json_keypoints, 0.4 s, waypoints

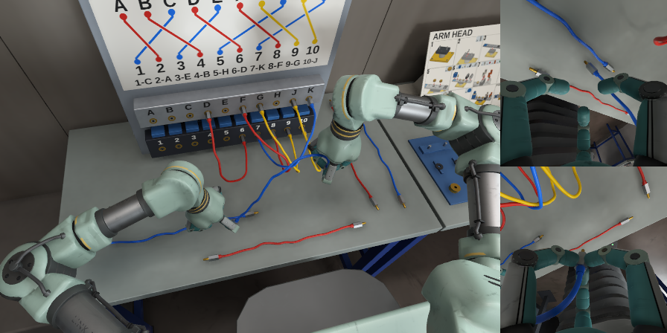R 437 -130 1069, 0 0 -100, -87 -49 0, 9, tips 0 -15 131, 10 4 131, -11 4 131. L 421 140 958, 9 -30 -95, 94 -29 18, 42, tips 0 29 133, 25 -14 133, -25 -14 133. Base. Camera 74 168 1698, 55 -16 -82, -23 -97 3
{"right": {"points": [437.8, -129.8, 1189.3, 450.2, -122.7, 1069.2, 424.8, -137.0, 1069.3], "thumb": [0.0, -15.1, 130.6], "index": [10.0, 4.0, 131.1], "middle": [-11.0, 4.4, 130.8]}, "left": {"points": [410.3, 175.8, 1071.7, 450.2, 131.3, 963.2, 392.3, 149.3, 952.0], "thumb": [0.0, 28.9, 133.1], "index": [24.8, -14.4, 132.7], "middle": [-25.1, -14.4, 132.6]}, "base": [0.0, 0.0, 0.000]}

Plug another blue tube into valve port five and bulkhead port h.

{"right": {"points": [438.1, -131.1, 1189.1, 446.5, -126.0, 1069.1, 429.1, -135.8, 1069.1], "thumb": [0.0, -4.9, 123.7], "index": [-3.2, -6.5, 117.3], "middle": [2.0, -3.9, 119.9]}, "left": {"points": [419.8, 114.9, 1003.8, 464.5, 102.5, 888.9, 405.1, 117.5, 880.8], "thumb": [0.0, 29.1, 132.4], "index": [25.6, -14.9, 132.5], "middle": [-24.9, -14.1, 132.6]}}
